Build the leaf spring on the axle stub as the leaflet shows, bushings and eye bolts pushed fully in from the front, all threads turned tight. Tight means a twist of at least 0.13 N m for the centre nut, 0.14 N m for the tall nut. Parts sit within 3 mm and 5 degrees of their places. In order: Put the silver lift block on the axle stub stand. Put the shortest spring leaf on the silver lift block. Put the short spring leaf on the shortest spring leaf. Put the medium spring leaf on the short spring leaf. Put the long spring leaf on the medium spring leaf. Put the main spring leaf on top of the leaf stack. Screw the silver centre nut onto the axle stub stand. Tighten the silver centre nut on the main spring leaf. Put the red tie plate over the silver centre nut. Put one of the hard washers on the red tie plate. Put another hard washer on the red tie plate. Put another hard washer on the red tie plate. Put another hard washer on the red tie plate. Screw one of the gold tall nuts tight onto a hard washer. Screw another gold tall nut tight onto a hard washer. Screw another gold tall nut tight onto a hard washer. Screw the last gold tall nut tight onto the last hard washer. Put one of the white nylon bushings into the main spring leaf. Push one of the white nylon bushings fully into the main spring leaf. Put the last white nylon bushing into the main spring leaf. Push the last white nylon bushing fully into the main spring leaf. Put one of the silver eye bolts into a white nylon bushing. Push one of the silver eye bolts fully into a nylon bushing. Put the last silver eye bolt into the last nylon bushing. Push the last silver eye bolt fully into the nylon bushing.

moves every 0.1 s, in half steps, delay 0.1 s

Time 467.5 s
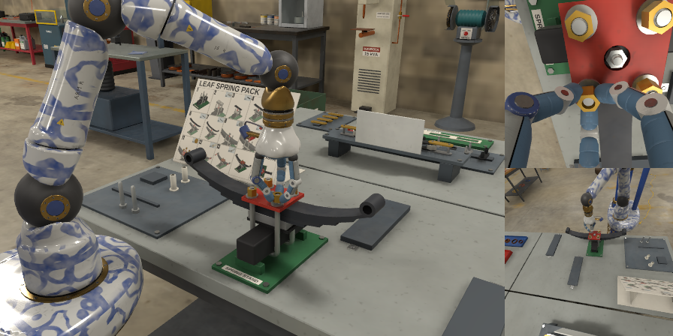C522 R512602465500600500598500518014t500485647i512508646m487508647e438511451

R498498502500610500500
R498498502500610500500
R498498502500612498500
R498498502498612498500
R498498502500610500500
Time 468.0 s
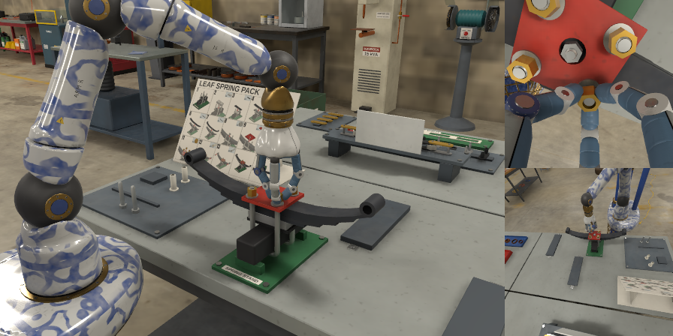C522 R511602465500600500568500426014t500485647i513508647m488508647e437511454

R498498502500610500500
R498498502500610498500e494504523
R500498502498612498500
R500498502498612498500t500511495i486491492m513488491
R500498502500610498500
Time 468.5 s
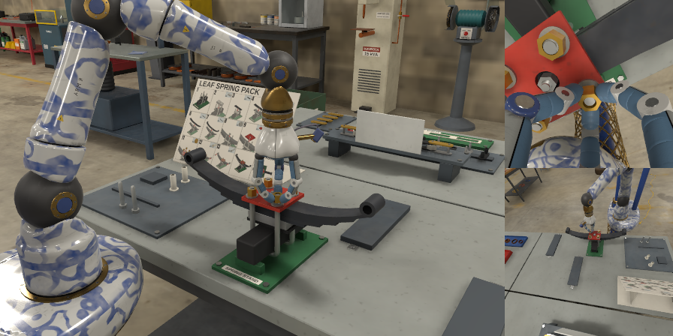C522 R511603465500600500474500404014t500486647i514508647m489509647e436512460

R498498502500602498500t500508496i489493494m510491493
R498496502500566500500t500503499i496498498m504497498
R500496502500526500500t500500499i500501500m500501500
Rt500499500i501501500m499501500
Ri501501500m498501500
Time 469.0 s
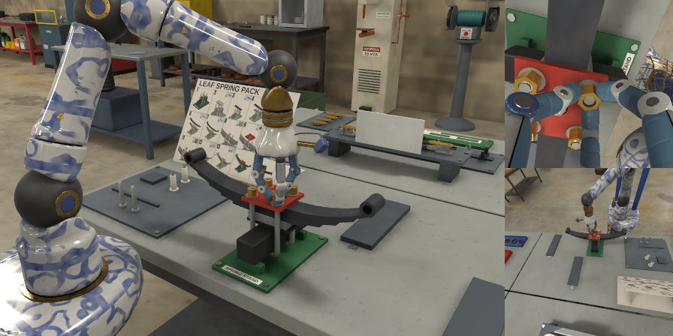C522 R511603465500600500418500443016t500484647i515508647m488509647e436513463

Rt500498500i501501500m497501500
Rt500495500i503503499m494503500
Rt500493500i505504499m493503500
Ri504503499
Ri502501500m497500500
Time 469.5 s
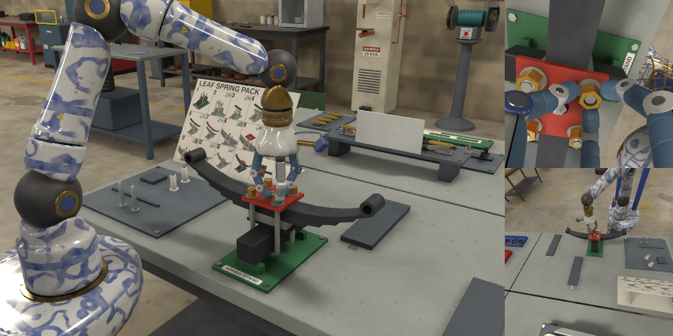C522 R511602466500600500418500443026t500479647i519511647m483512647e435513463

R500500500500494500500
R500500500500456500500
R498500500500414502500
R498500498500394502500
R500500500500390502500
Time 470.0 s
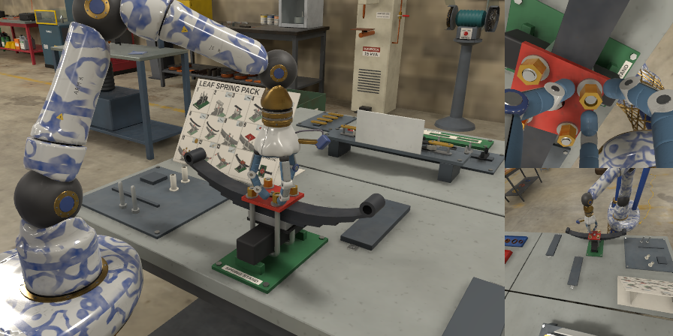C522 R511602466500600500439500421032t500476647i521512647m480512647e436512461

R500500500500390500500
R500500500502390500500
R500500498502390502500
R502500498500388502500
R500500500500388500500
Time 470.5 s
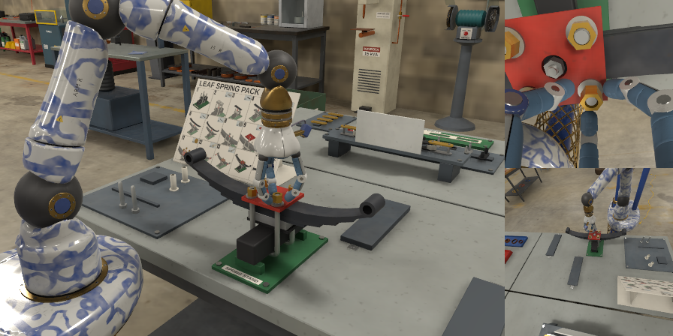C522 R511602466500600500534500406032t500476647i521512647m480512647e437511456

R500500500500390500500
R500500500500390502500
R500500500500390502500
R500500500502390502500
R500500500502390502500
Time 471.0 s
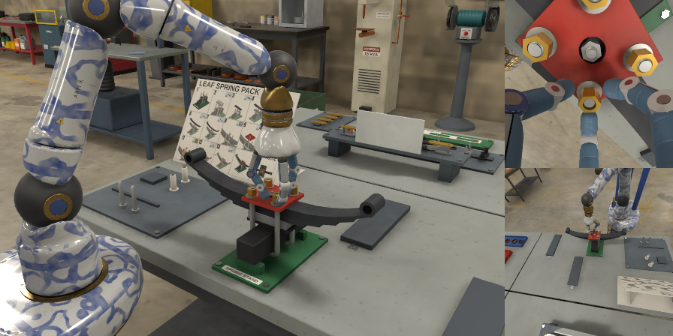C522 R511602466500600500598499479032t500476647i521512647m480512647e437511453

R500500500500388500500
R500500500500388500500
R498498500500390502500
R500500500500390502500
R500500500500390500500
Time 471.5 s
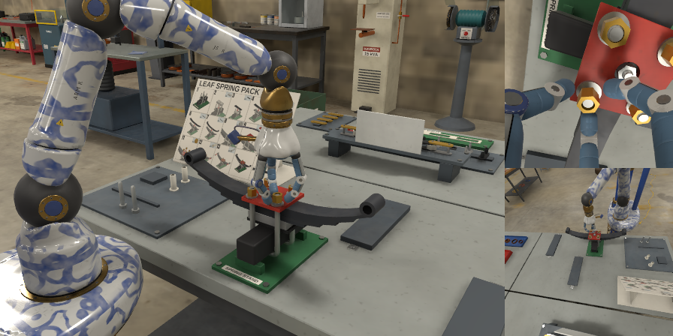C522 R511602466500600500570500571032t500476647i521512647m480512647e438510450

R500500498502390500500
R500500500502388502500
R500500500500388502500
R500500500500390500500
R500498498502390500500t500504500i497498500m503498500
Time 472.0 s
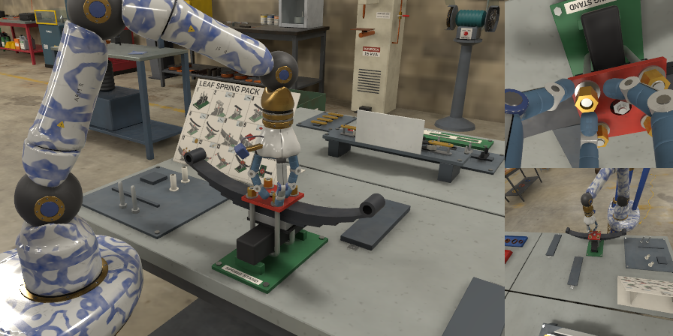C522 R511602466499600500477500597032t500476647i521512647m480512647e439510447

R500500500502390500500t500506500i496497500m505497500
R500500500500396500500t500506500i495497500m505497500
R500500500500434500500t500506500i495497500m505497500
R500500500500474500500t500501499i495498500m505497499
Ri495497500m505497499
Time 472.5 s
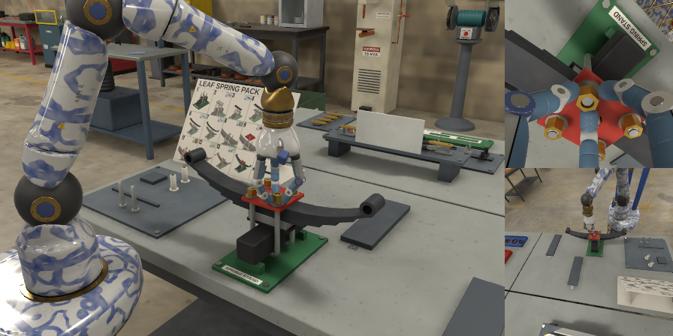C522 R511602465500600500410500544020t500482648i516509647m485509647e440510445

Ri495497500m501499500
R500498500500508500500t500506498i496498498m504498498
R500498500500546500500t500510497i492496495m509495495
R500500500500586500500t500510496i490495493m510494494
R500500500500606498500t500509496m510493494
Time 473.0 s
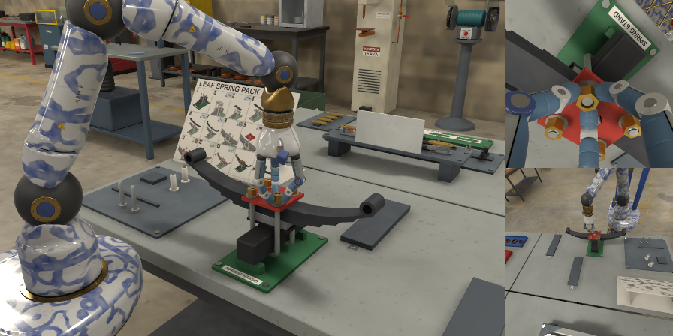C522 R511602466500600500415500553016t500483647i514507647m487508647e440510445

R500498500498610500500t500510495i489494493m511493493
R498498500500612500500t500511496i488493493m513492493
R498498500500612500500t500511495i487492493m514491492
R498498500500612500500
R498498502498610500500
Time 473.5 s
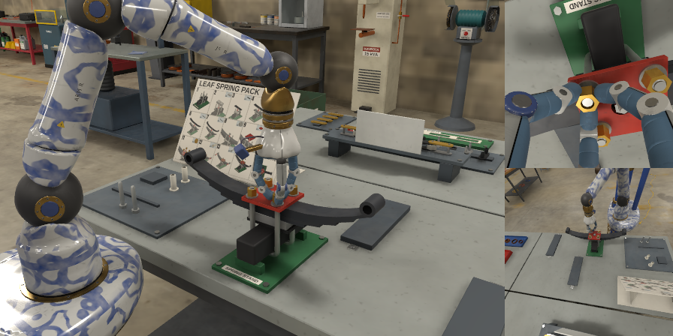C522 R511603465500600501498499600014t500484647i512507646m487507647e439510448

R498498500498610500500i488493493
R498498500500610500500
R498498500500612500500
R498498500500612500500
R498498502500610498500
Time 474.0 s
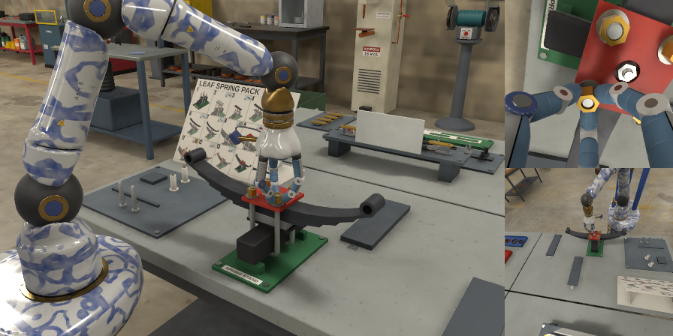C522 R512603465500600500584500555014t500484646i512508646m487507647e438511450

R496498502500610498500
R496498502500610500500
R498498502500612500500
R498498502500612500500
R498498502498610500500
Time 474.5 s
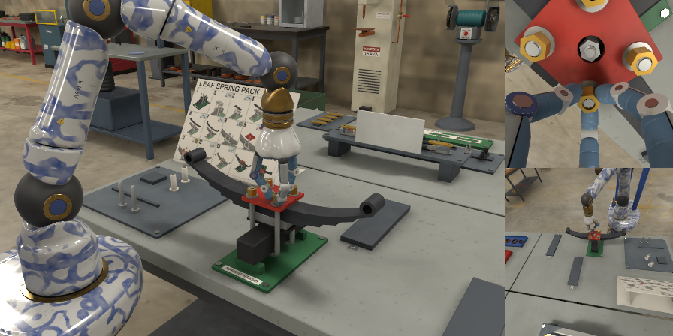C522 R512603465500600500591500459014t500485646i512508646m487508647e437511453

R498496502498610500500t500509496i488491493m514490491
R498496502500610498500
R498496502500612498500
R498496504500612498500
R498496504500610498500
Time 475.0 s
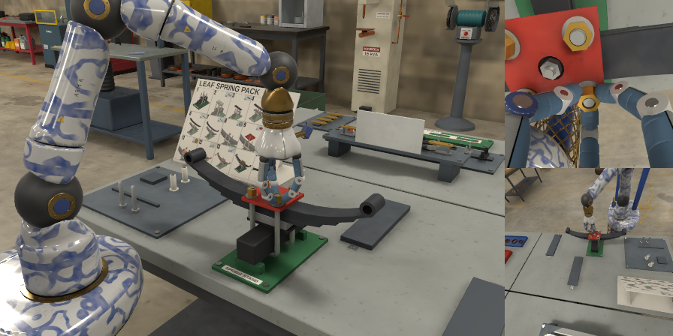C522 R512603465500600500514500401014t500485646i513508646m488508647e437512457

R498496504500610498500
R498496504500610500500
R500496504500604500500t500507497i489494494m510492494e495508526
R500496502500566498500t500503499i496498498m503497498
R500496502500526498500t500499500i500501500m499500500
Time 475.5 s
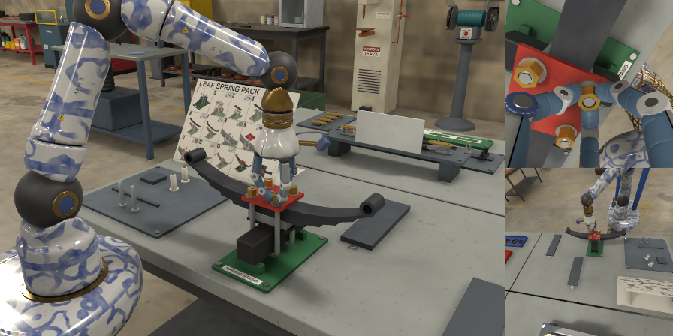C522 R511603465500600500425500434014t500484647i514507647m488508646e436513462

R500496502500504500500i500501500m498501500
Rt500498500i501501500m498501500
Rt500498500i501501499m498501500
Rt500494500i504502499m494503500
Ri505503499m494503500
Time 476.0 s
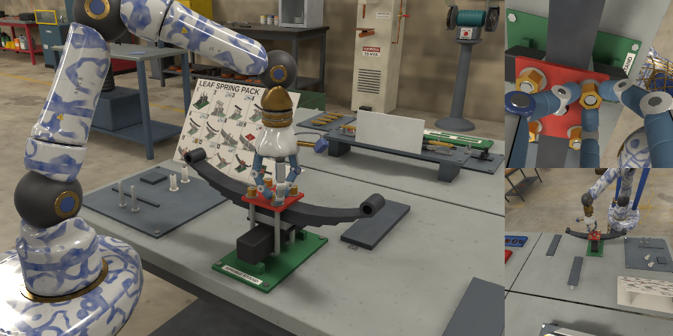C522 R511603466500600500418500443020t500482647i517510647m486509647e436513463

Ri504502500m495502500
Ri501501500
R500500500500492500500t500499500
R500500500500456500500
R500500498500416502500
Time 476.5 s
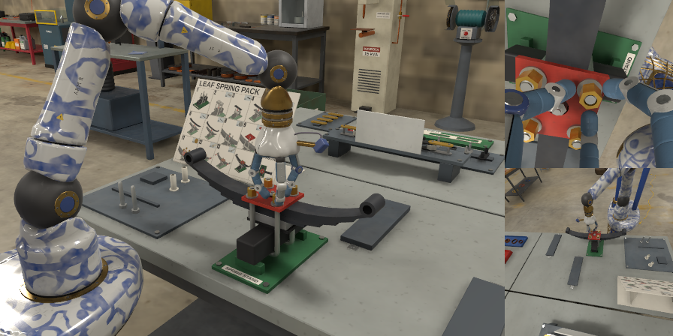C522 R511603466500600500419500441031t500477647i521512647m480512647e436513463

R500500498500394502500
R500500500500390502500
R500500500500390500500
R500500500502388500500
R500500500502388502500
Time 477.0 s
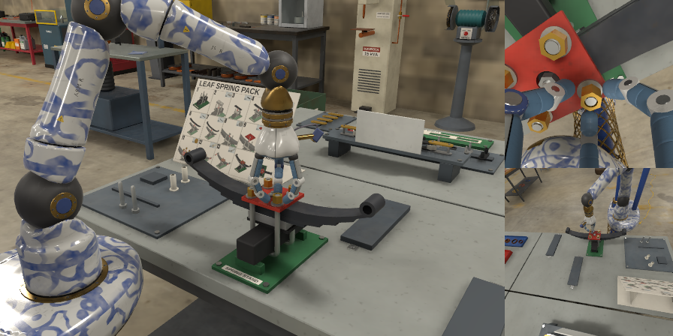C522 R511603466500600499495499400031t500476647i520512647m480512647e436512458

R500500500500390502500
R500500500500390500500
R498498500500390500500
R500498500500390502500
R500500500500390502500
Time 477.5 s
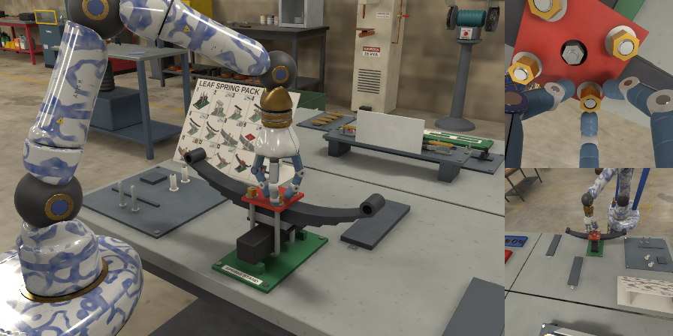C522 R511602466501600500582499442031t500476647i520512647m480512647e437511454

R500502500502388502500
R500500500502388502500
R500500500500390500500
R500500500500390500500
R500500500500390502500
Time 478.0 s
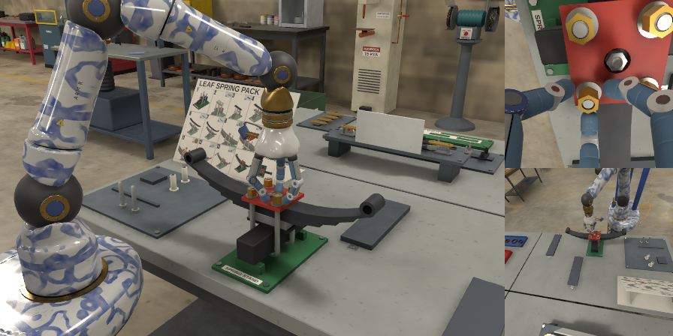C522 R511603466500600500592500538031t500476647i520512647m480512647e438511451

R500500500500390502500
R500500500500388500500
R500498500502388500500
R500500500502390502500
R500500500500390502500
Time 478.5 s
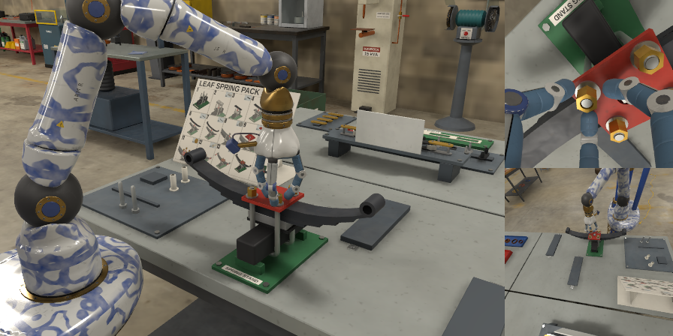C522 R511602466500600500517500599031t500476647i520512647m480512647e438511448

R500500500500390500500
R500498500502388500500t500503500i498499500m502498500
R500500500502388500500t500505500i496497500m504497500
R500500498500396500500t500505500m504497500
R500500500500434500500t500505500i496497500m505497500
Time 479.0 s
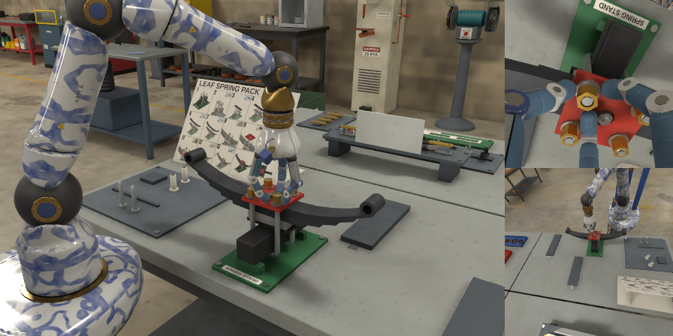C522 R511603466500600500425499567027t500479647i519511647m481511647e440511446

Rt500505500i495498500m505497500
R500500500t500501500i495498500m505497500
Ri498499500m505497500
R498500500500508500500t500504498i497498498m503499498
R500500500500544500500t500509497i492496496m507496496
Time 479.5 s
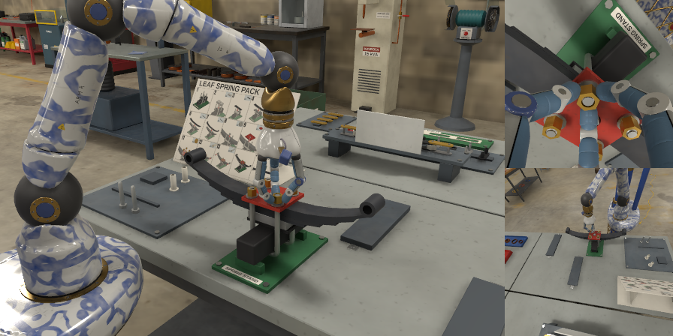C522 R511603466500600500409500542017t500482647i515508647m487507648e440511445

R500500500500586500500t500513495i488493493m512493493
R498500500498608500500t500510496i489494495m510494494
R498500500498610500500t500511495i489493494m512493493
R498500500500610500500t500512494i488493493m513492492
R498500500500610500500i488492493m514492492
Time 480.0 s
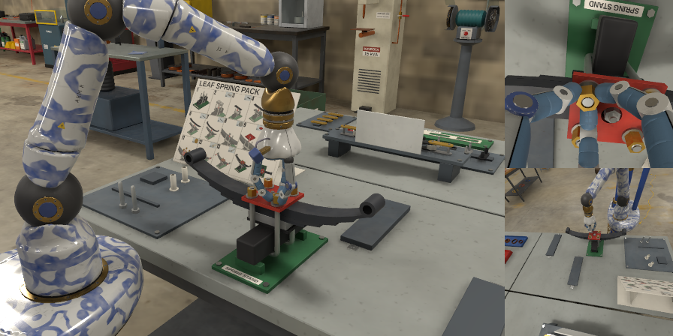C522 R512603466500600500459500591014t500484647i513508646m487507647e439511447

R498498500498612500500
R498498502498612500500
R498500502500610500500
R496498502500610498500
R496498502500612500500
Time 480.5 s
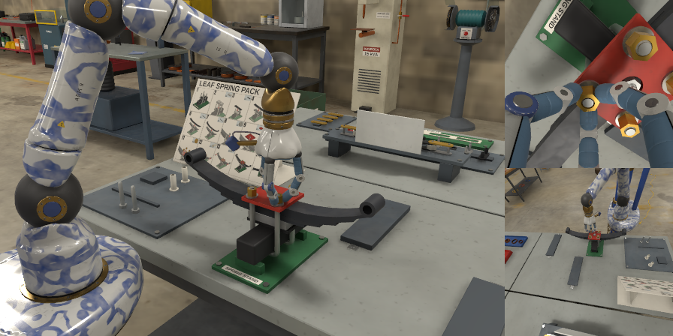C522 R512603465500600500555500583014t500484647i513508646m487507647e439511449

R498498502500612500500
R498498502500610500500
R498498502498610500500
R498498502498610500500
R498498502500610498500
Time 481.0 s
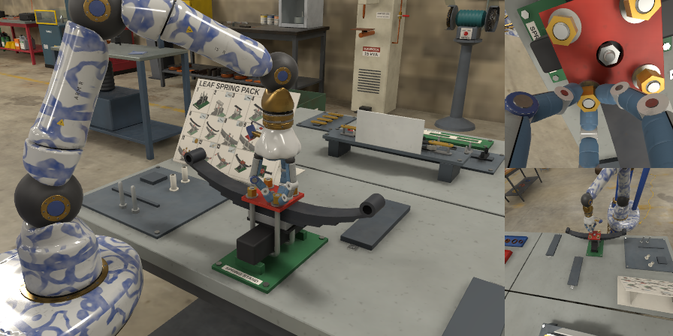C522 R512603465500600500600500498014t500485646i512508646m487508647e438511452

R498498502500612498500
R498498502500612498500i489490493m514491491
R498498504500610500500
R498498504500610500500
R498498504500610498500
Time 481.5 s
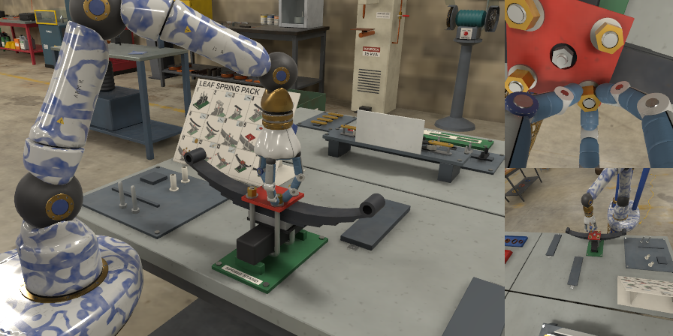C522 R511603465500600500551500414014t500485646i513508646m488508647e437511455

R498498504500610498500e494502523
R500498502500612498500
R500498504500612500500
R500498502500610500500
R500498502500602498500t500508496i490493494m510492494
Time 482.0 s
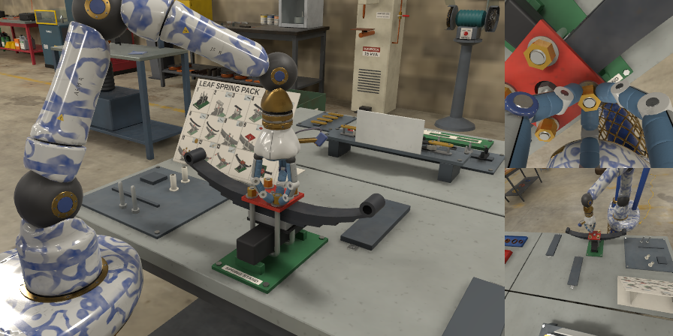C522 R511603465500600500455500411014t500485646i514508647m488508646e436512460

R500496502498566498500t500503499i496498498m503497498
R500496502500526500500t500499500i500501500m499500500
Rt500499500i501501500m499501500
Rt500498500m498501500
Rt500498500i501501500m498501500
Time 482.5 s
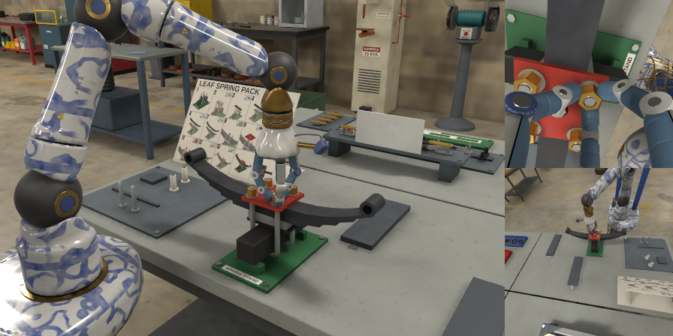C522 R511603466500600500418500443018t500483647i516509647m487509647e436513463

Rt500495500i504502500m494503500
Rt500495500i505503499m494503500
Rt500496500i503502499m495502500
hold
R500500500500492500500t500499500
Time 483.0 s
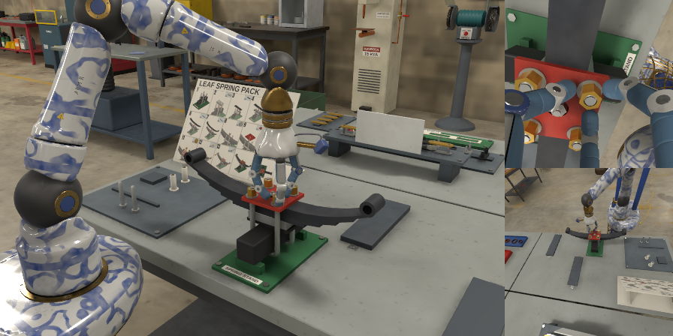C522 R511603466500600500418500443030t500477647i520512646m481512646e436513463

R500500500500456500500
R500500500500416500500
R500500498500394502500
R500500500500390502500
R500500500500390500500
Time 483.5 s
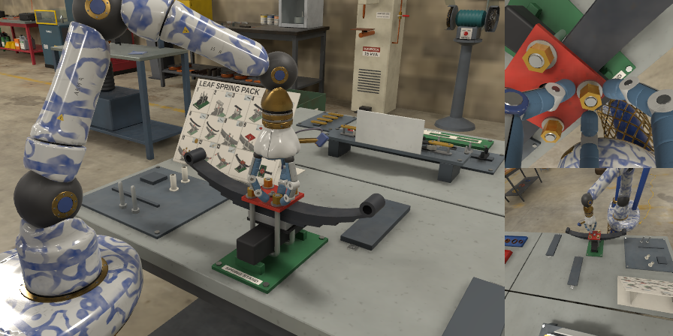C522 R511603466499600500465500406031t500477647i520512646m480512647e436512460

R500500500500388500500
R498500498500388502500
R500500500500390502500
R500500500502390502500
R500500500502390500500
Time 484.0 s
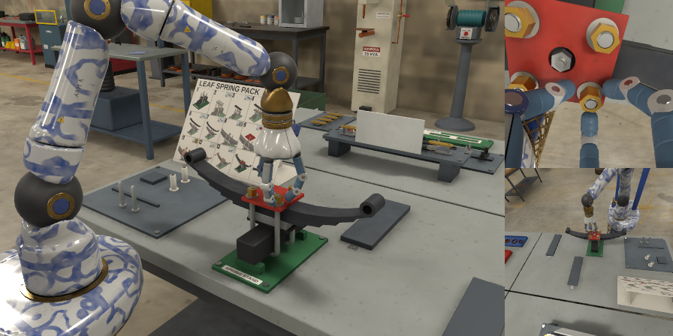C522 R511603466500600500561500421031t500477647i520512646m480512647e437511456

R500500498500390500500
R500500500500390502500
R500500500500388502500
R500500500500388502500
R500500500500390500500
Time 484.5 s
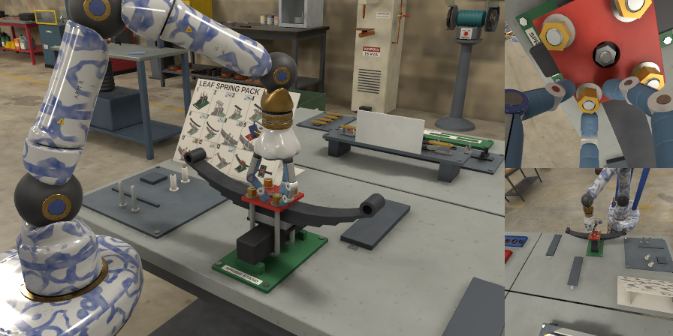C522 R511603466500600500600500509031t500477647i520512646m480512647e438511452

R500500500502390500500
R500500500502390502500
R500500500500390502500
R500500500500390500500
R500498500500388500500
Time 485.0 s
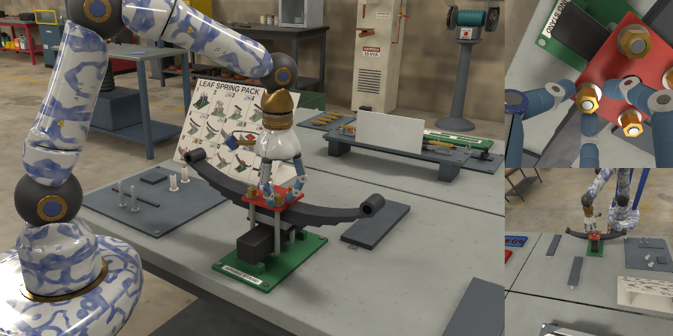C522 R511603466500600500546500589031t500477647i520512646m480512647e439511449

R500498500500388500500
R500500500500390502500
R500500500502390502500
R500500500502390500500t500503500i498499500m502498500
R500500500502388500500t500506500i496498500m504497500
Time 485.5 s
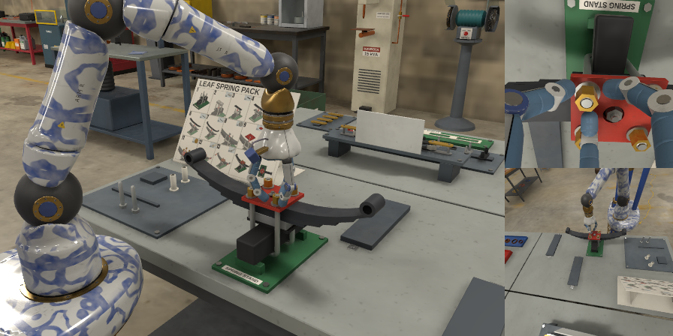C522 R511603466500600500449500586031t500477647i520512646m480512647e440511447

R500500500500396500500
R500500498500434500500i496498500m504497500
Rt500499499i496498500m504497500
R498498500500496500500i496498500m504497500
Ri496498500m505498500
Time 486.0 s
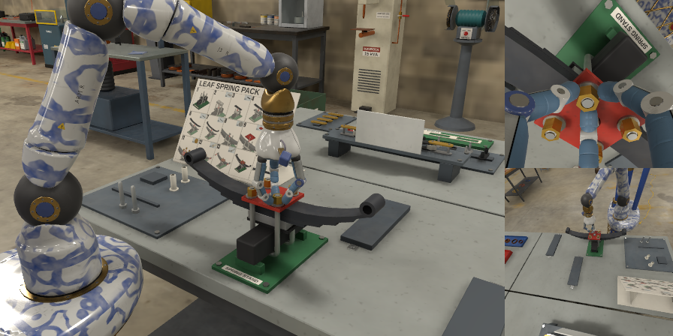C522 R511603465500600500409500543020t500481647i515509646m486508647e440510445

R500500500500508500500i496498500m505497500
R500500500500544500500t500502499i497498498m504498498
R500500500500582500500t500507498i492495496m509495495
R502500500498602500500t500510496i487493492m513492491
R500500500498606500500t500510496
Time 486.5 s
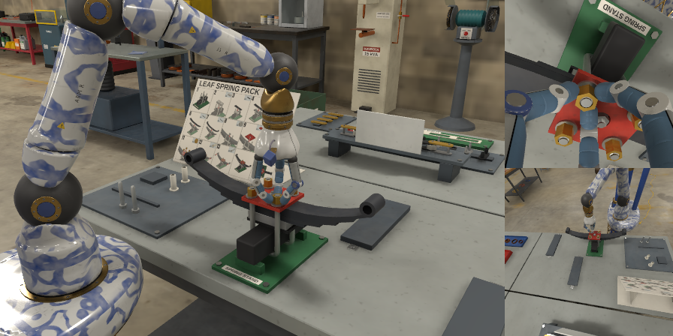C522 R511603466500600500433499574016t500481646i513507646m488507647e440510446

R500500500500606498500m513492492
R500498498500606498500
R500498498500606500500
R498498498500606500500m514492492
R498498498498606500500
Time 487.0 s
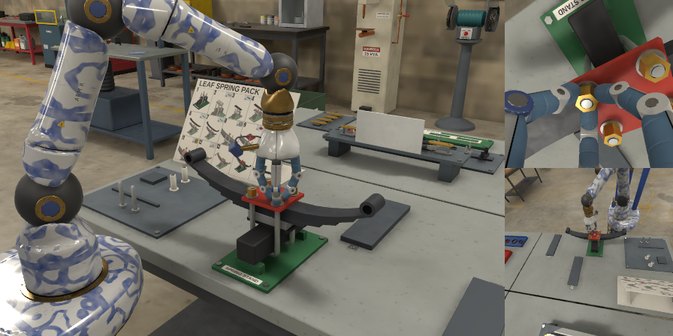C522 R512603466500600500522499598015t500482646i512507646m488507647e439510448

R498498500500606500500
R498498500500606500500
R496498500500606500500
R496498500500604500500
R496498500500604500500
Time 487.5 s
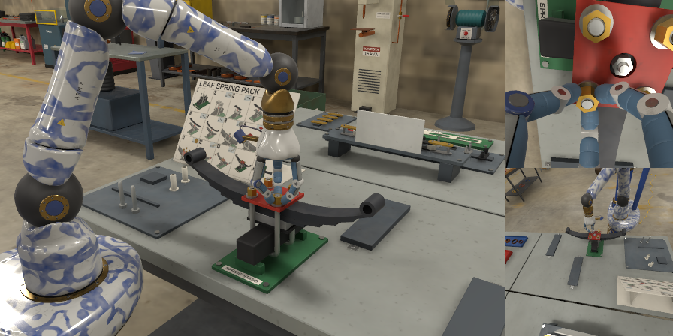C522 R512603466500600500593500538015t500483645i512508646m488508647e438511451

R496498502500606500500
R496498502500606500500
R496498502500606500500
R496498502500606500500
R496498502500606500500
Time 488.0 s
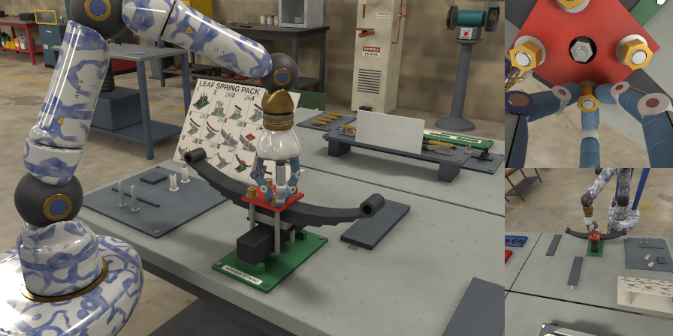C522 R512604465500600500584500446015t500484645i513508646m488508647e438511453

R496498504500598500500t500505498i490494495m510493494
R496496504500564500500t500502499i497498498m504497498
Rt500499500i501500500m499500500
Rt500498500i501500500m499500500
Rt500497500i501500499m498500499
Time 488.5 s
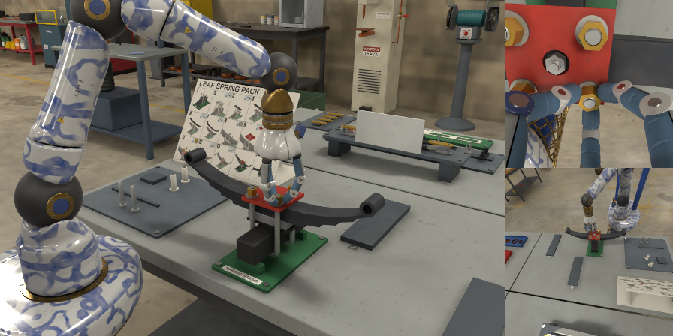C522 R511603465500600500541500409018t500483645i515510647m487510647e437511456

Rt500497500i501500499m498500499
Rt500495500i504502499m495502499
Rt500497501i505502500m492503500
Rt500498501i504502500m494502500
Rt500499501m497500500
